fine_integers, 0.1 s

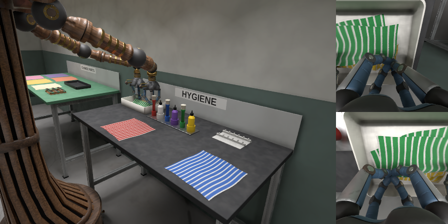R 815 -23 51, 0 0 -100, 71 70 0, 1, tips 0 -15 173, 13 -4 172, -1 6 171, -11 -1 172. L 813 165 52, 0 0 -100, -71 71 0, 0, tips 0 3 181, 15 0 172, 4 -11 174, -9 -7 183. Base. Camera -206 -1243 529, 66 67 -33, 72 -70 2
81481,-2254,5116,12069,28996,46,110,0,-1488,17323,1291,-420,17209,-64,582,17112,-1127,-136,17194,81257,16528,5167,-11990,28979,18,0,0,306,18058,1503,-23,17219,373,-1104,17426,-898,-670,18301,0,0,0

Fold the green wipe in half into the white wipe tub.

80831,-2268,6958,12072,29005,37,0,0,263,16119,-1317,-26,15280,24,-2009,15062,1574,-40,15151,80633,16624,7019,-11971,28989,28,0,0,-1527,16979,812,-35,16816,-29,193,16625,2189,22,16450,3,1,4
